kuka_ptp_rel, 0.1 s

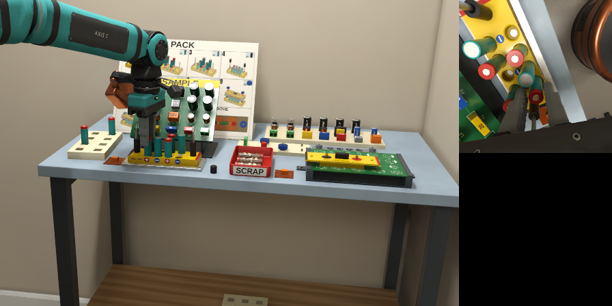R joints 23 -6 110 0 75 -101, 550 -206 917, 0 0 -100, -98 22 0, 24. Camera -696 -525 1312, 94 9 -32, 10 -99 3

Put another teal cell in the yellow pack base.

PTP_REL {A1 0.00, A2 -0.11, A3 -0.53, A4 0.00, A5 0.65, A6 0.00}
